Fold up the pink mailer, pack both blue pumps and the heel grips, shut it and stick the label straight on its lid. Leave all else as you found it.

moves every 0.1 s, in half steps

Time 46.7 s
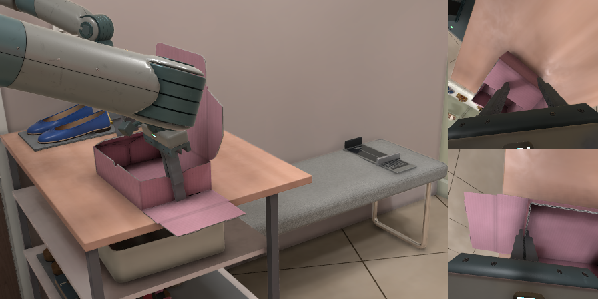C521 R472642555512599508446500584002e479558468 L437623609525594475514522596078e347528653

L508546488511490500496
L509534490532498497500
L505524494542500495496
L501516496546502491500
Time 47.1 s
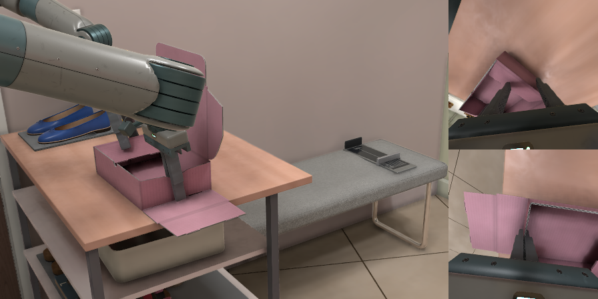C521 R472642555512599508446500584002e479558468 L439628607526596491512506599070e352530652

L500510500548504489500
L499510501549508488500
L500508503548510490500
L503502503546514488500
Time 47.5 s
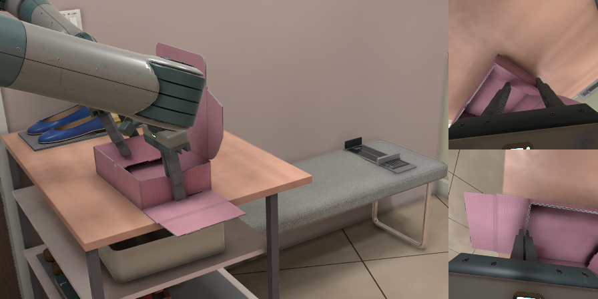C521 R472642555512599508446500584002e479558468 L439630607533593515515479597070e358533651

L506496503545518490504e546516485
L510492501542524493500
R501518496 L514490499541528494503
R501520496 L520492496537534498500
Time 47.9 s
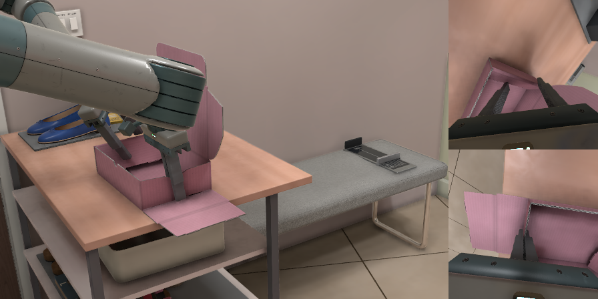C521 R472642555512599508447500584002e479558468 L440629607540586531526456586078e366536648

R501522496 L518500498536536503504
R503524497 L518506498531536507500
R503528497 L518508498530536509504
R503530497 L520510499530536511500e546492482
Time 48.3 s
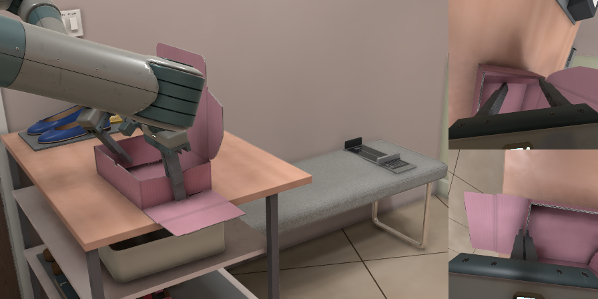C521 R472642555512599508446500584002e479558469 L444629607545581537544443570086e372536645

R503532497 L521510503530534511504e547490481
R503534497 L515508514523528510500
L502506524517520508500
R504534496 L487502532509512505500
